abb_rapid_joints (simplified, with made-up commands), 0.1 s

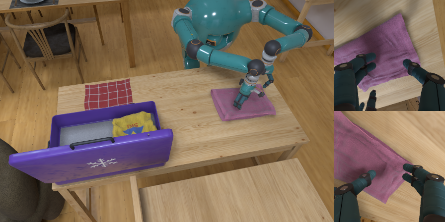R joints 124 35 -72 56 -87 98 -76, 634 -50 104, -1 -1 -100, 56 -83 0, 56, tips 0 -37 146, 12 36 147, -12 36 147. L joints 118 50 -64 92 -85 100 127, 539 77 110, 1 -1 -100, 53 85 0, 56, tips 0 37 145, 12 -36 146, -12 -36 146. Torso joints 335. Base. Camera 1362 -614 1097, -60 14 -79, 22 98 1
T_ROB_R: MoveAbsJ [124.2,35.2,-71.9,55.8,-86.9,98.4,-75.9], v10, fine, tool0;
T_ROB_R: g_MoveTo 55.8;
T_ROB_R: Set_thumb [0.0,-37.2,145.7];
T_ROB_R: Set_index [11.5,35.8,146.7];
T_ROB_R: Set_middle [-11.5,35.6,146.6];
T_ROB_L: MoveAbsJ [117.5,50.5,-64.3,91.9,-85.4,100.2,126.6], v10, fine, tool0;
T_ROB_L: g_MoveTo 56.0;
T_ROB_L: Set_thumb [0.0,37.3,145.2];
T_ROB_L: Set_index [11.5,-35.6,146.4];
T_ROB_L: Set_middle [-11.5,-36.1,146.4];
Set_torso [334.5];
Set_base [0.0,0.0,0.0];

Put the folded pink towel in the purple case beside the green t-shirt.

T_ROB_R: MoveAbsJ [124.4,33.7,-72.1,54.7,-86.9,98.1,-67.4], v80, fine, tool0;
T_ROB_R: g_MoveTo 55.3;
T_ROB_R: Set_thumb [0.0,-37.6,145.6];
T_ROB_R: Set_index [11.5,36.5,146.7];
T_ROB_R: Set_middle [-11.5,35.2,146.5];
T_ROB_L: MoveAbsJ [117.8,49.2,-64.5,94.2,-85.1,99.9,137.2], v150, fine, tool0;
T_ROB_L: g_MoveTo 56.3;
T_ROB_L: Set_thumb [0.0,37.7,145.1];
T_ROB_L: Set_index [11.5,-35.7,146.3];
T_ROB_L: Set_middle [-11.5,-36.5,146.6];
Set_base [-0.3,-0.1,0.0];
